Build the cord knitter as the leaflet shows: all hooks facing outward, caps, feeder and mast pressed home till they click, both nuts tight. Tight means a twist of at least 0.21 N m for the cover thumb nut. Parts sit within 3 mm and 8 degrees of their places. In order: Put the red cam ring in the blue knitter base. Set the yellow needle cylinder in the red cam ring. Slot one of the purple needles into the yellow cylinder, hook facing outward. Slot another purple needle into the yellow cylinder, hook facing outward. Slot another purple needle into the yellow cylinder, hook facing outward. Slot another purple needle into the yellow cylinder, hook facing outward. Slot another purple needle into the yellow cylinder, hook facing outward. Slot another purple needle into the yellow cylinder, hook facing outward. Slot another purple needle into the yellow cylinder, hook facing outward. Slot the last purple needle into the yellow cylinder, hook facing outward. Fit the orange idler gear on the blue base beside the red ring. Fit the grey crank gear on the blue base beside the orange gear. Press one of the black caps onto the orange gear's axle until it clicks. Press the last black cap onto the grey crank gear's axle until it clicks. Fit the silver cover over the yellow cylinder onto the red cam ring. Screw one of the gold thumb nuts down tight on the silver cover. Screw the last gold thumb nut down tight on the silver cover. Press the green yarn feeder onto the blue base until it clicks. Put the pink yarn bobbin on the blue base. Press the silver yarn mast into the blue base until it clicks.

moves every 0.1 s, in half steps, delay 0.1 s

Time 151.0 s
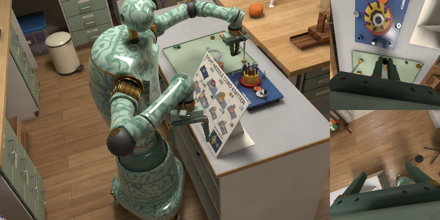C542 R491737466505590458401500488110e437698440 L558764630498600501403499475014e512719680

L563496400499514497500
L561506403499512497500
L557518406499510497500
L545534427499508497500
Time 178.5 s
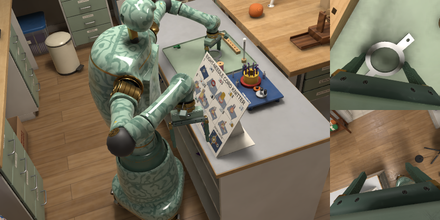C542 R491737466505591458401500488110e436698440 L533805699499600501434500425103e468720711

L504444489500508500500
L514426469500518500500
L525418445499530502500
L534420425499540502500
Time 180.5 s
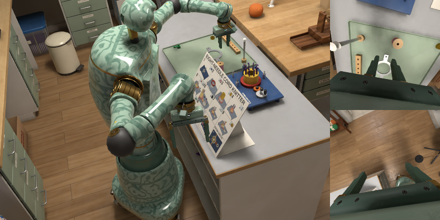C542 R491737466505591458401500488110e436698440 L546774671500600501404500473024e483720705

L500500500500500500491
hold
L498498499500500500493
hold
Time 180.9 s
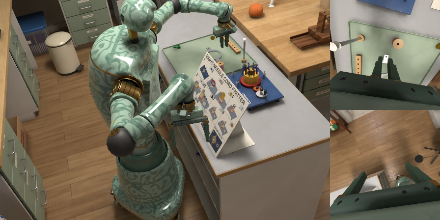C542 R491737466505591458401500488110e436698440 L546774671500600501404500472007e483720705

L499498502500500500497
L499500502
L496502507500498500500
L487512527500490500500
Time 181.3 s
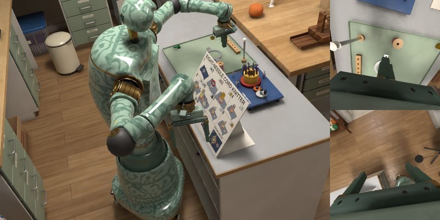C542 R491737466505591458401500488110e436698440 L546774671499600501404500472000e482720705

L475526550500478500500
L465548572500460500500
L461566584500448500500
L460574585500444500500
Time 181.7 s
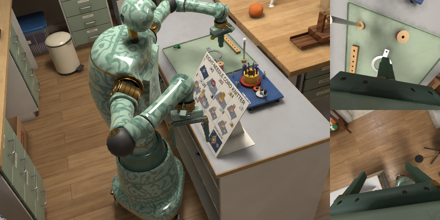C542 R491737466505591458401500488110e436698440 L540782684499600501413500451000e472719710

L466568575501450498540
L475556555501466498540
L484538532500484500540
L492518514500494500540
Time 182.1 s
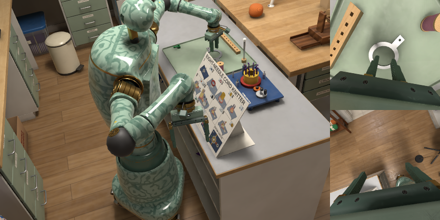C542 R491737467505591458401500488110e436698440 L534796698499600501432500426054e467718711

L498504503500498500540
L500498500500500500529
hold
hold
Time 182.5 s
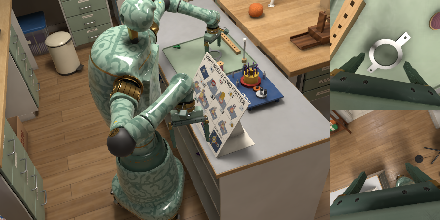C542 R491737466505591458401500488110e436698440 L533798699499600501433500425110e467718711

hold
hold
L500518496501500498500
L500536496501502498500
L499534497
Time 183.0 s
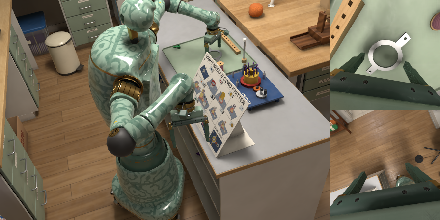C542 R491737466505591458401500488110e436698440 L533802699500600501433500426110e468719711

L498524499
L498512499
L498504499
hold
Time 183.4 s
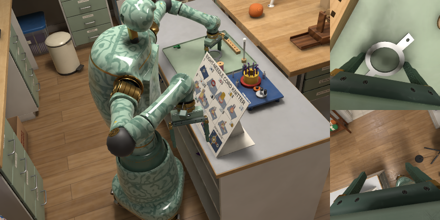C542 R491737466505591458401500488110e436698440 L533805698500600501433500426109e468720711

L500500500500500500485
hold
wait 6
L500494500
L500488500
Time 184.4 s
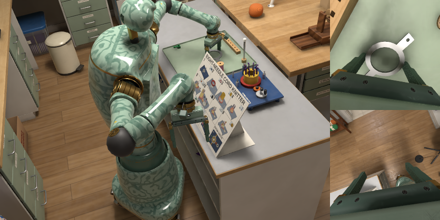C542 R491737466505591458401500488110e436698440 L533805698499600501433500426103e468720711

L498478499
L498472499
L499472502
L499474502
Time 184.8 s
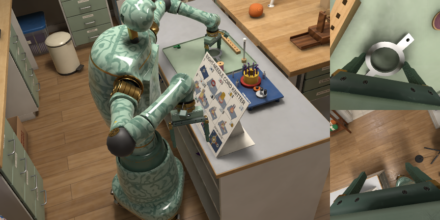C542 R491737466505591458401500488110e436698440 L533800698500600501433501426103e467719711

L500484500
hold
hold
L506478485500506500500
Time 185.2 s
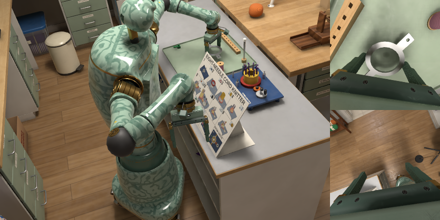C542 R491737466505591458401500488110e437698440 L533798698500600501433500426103e467718711

L515456467500514500500
L524444442500526500500
L536444422500536500500
L543446409500546500500
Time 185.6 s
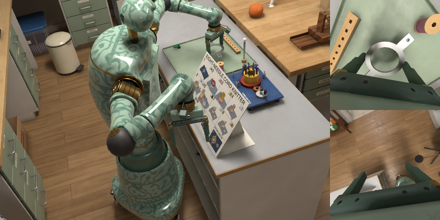C542 R491736466505590458401500488110e436698440 L538788689500600501422501437103e472719710

L544448405500554500500
L546450402500562500500e576510465
L546454402500566500500e580504458
L547456400500566500500e578502453
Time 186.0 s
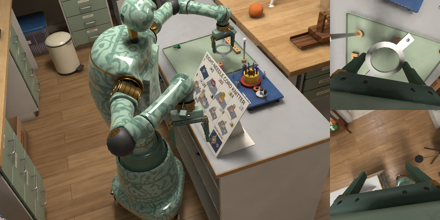C542 R491736467505590458401500488110e437698440 L548777667500600501403500476103e487722702

L548458398500566500500
L548460398500568500500
L548464398500564500500
L549466396498560499500
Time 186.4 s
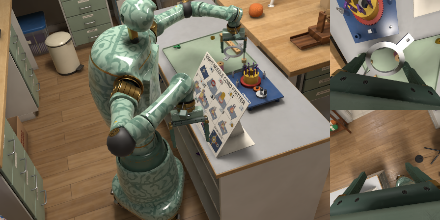C542 R491737466505590458401500488110e437698440 L559768645500600501404499528103e505722688

L549470396499554497500
L546478402499544497500
L541486410499536497500
L529504434501524498500
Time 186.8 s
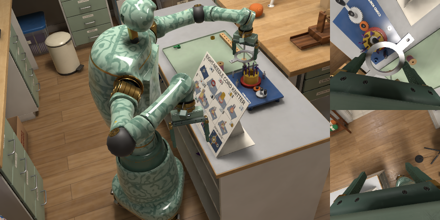C542 R491737466505590458401500488110e437698440 L569762623500600501422499562103e518721669

L519518460500512500500
L509526484498504499500
L501526498
L499514502
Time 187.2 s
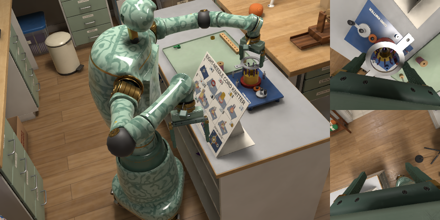C542 R491737466505591458401500488110e437698440 L573766615500600501428500569103e520724663

L499504502
hold
hold
hold
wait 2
